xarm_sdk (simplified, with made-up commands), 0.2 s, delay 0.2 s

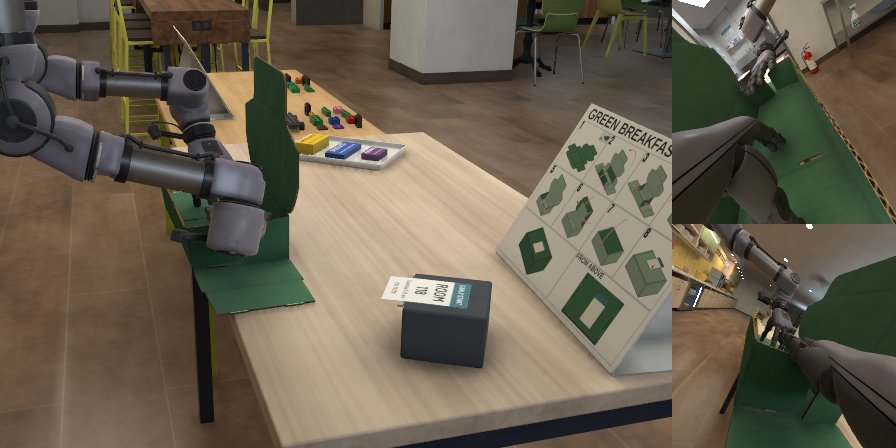R 326 -106 819, -4 50 -87, 31 83 46, 29, tips 55 104 74, 30 143 97, 5 153 102, -20 144 98, -45 123 84. L 330 142 815, 1 -3 -100, -28 96 -3, 96, tips 15 13 122, 26 -106 124, 5 -106 125, -11 -40 66, -27 -37 60. Base. Camera 157 -1343 1345, 26 90 -35, 96 -28 1
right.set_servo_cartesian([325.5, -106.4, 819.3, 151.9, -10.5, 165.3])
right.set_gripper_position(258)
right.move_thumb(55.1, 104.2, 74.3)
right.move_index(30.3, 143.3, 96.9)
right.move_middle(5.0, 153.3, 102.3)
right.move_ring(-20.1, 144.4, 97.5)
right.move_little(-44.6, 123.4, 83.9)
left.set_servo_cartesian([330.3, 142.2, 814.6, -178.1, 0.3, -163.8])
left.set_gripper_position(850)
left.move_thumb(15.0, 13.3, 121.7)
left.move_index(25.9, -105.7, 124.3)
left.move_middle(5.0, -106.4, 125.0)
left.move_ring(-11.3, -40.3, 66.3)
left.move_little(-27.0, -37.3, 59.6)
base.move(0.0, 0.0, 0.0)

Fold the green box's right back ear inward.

right.set_servo_cartesian([335.0, -106.0, 804.4, 152.2, -4.8, 164.8])
right.set_gripper_position(260)
right.move_thumb(55.6, 104.3, 74.5)
right.move_index(30.2, 143.4, 96.9)
right.move_ring(-20.1, 144.9, 97.8)
right.move_little(-44.3, 121.5, 86.3)
left.set_servo_cartesian([321.8, 147.5, 799.1, -180.2, -0.6, -163.5])
left.set_gripper_position(788)
left.move_thumb(15.1, 7.7, 123.5)
left.move_index(25.9, -106.3, 124.4)
left.move_middle(5.0, -82.4, 128.0)
left.move_ring(-11.2, -40.3, 66.2)
left.move_little(-26.9, -37.3, 59.5)
